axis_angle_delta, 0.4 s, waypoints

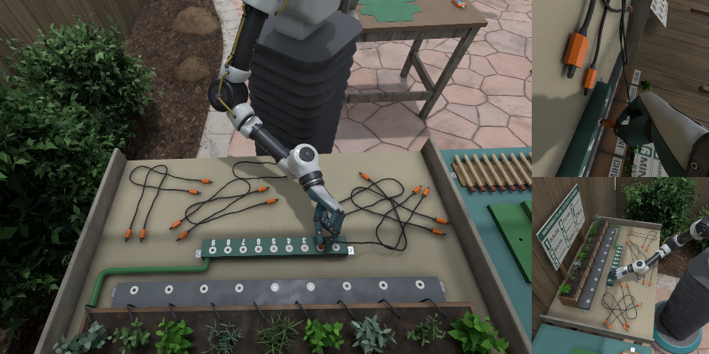R 421 -509 70, 33 -85 -42, 94 32 9, 0, tips 14 42 124, 16 59 125, 7 44 64, -10 41 57, -21 40 52. Base. Camera 500 -787 758, -39 41 -83, 77 64 -4

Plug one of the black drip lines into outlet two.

position: -0.5 -0.1 -1.1; rotation: 0.60 0.76 -0.24 0.1; gripper: 0.1; thumb: 0.3 1.1 -0.4; index: 0.1 -1.0 -0.3; middle: 0.0 0.1 -0.1; ring: -0.1 0.1 -0.1; little: 0.0 0.0 0.0
base: 0.0 0.0 0.0
